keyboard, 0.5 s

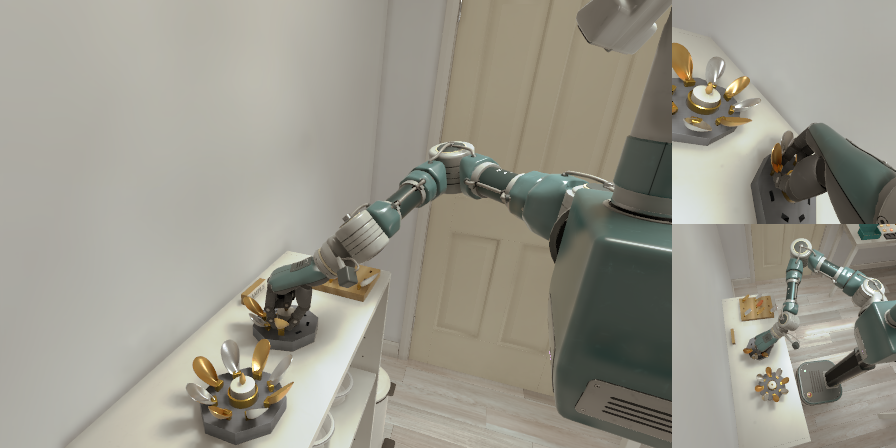R -74 443 630, -16 99 2, -99 -16 3, 2, tips 14 35 124, 16 58 125, 7 45 63, -10 42 56, -22 42 51. Camera 490, 2 36 93, 100 -6 0

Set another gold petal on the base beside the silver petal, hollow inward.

> f8 x2
